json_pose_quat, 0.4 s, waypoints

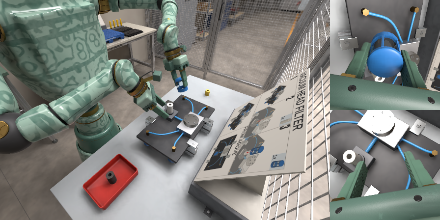R 503 -14 181, 53 35 -77, 57 -82 2, 60. L 502 171 189, 38 -8 -92, 84 -38 38, 46. Camera 686 -395 568, -31 66 -68, 90 43 1
{"right": {"position": [0.503, -0.014, 0.181], "rotation": [0.091, -0.898, -0.282, -0.326], "gripper": 0.060}, "left": {"position": [0.502, 0.171, 0.189], "rotation": [0.140, 0.819, 0.539, 0.140], "gripper": 0.046}}

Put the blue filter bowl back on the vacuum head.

{"right": {"position": [0.532, -0.098, 0.180], "rotation": [0.081, -0.903, -0.221, -0.359]}, "left": {"position": [0.498, 0.113, 0.193], "rotation": [0.051, 0.817, 0.572, 0.052], "gripper": 0.034}}
